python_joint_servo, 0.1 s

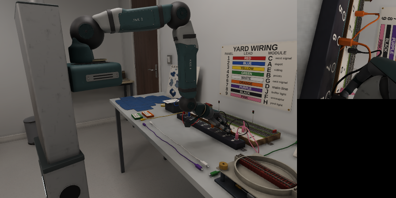R joints 23 74 105 -60 -62, 579 -243 59, 32 -71 -63, 92 38 4, 1, tips 14 36 124, 16 58 125, 7 45 62. Torso joints 812. Base. Camera -174 -684 417, 56 79 -24, 81 -59 -4
arm.servo_j([0.398, 1.297, 1.825, -1.053, -1.089])
arm.gripper.move(0.001)
arm.move_thumb(0.014, 0.036, 0.124)
arm.move_index(0.016, 0.058, 0.125)
arm.move_middle(0.007, 0.045, 0.062)
torso.move(0.812)
base.move(0.000, 0.000, 0.000)

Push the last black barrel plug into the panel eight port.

arm.servo_j([0.402, 1.246, 1.827, -0.906, -0.973])
arm.gripper.move(0.000)
arm.move_thumb(0.016, 0.046, 0.121)
arm.move_index(0.018, 0.048, 0.122)
